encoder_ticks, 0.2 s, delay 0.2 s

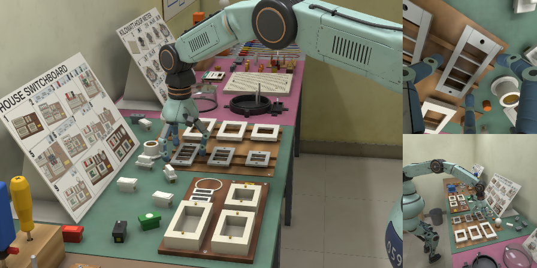R joints 56 68 46 7 61 -35, 359 -580 23, 1 -1 -100, 90 -43 2, 94, tips 0 -55 147, 47 27 147, -48 27 147. Torso joints 285. Base. Camera 571 689 611, -19 -90 -39, -98 22 -3
2691,2824,2575,2131,2737,1655,94,0,-55,147,47,27,147,-48,27,147,285,0,0,2048

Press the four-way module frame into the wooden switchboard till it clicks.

2691,2826,2574,2131,2735,1655,87,0,-50,147,41,24,147,-41,24,147,285,0,0,2048
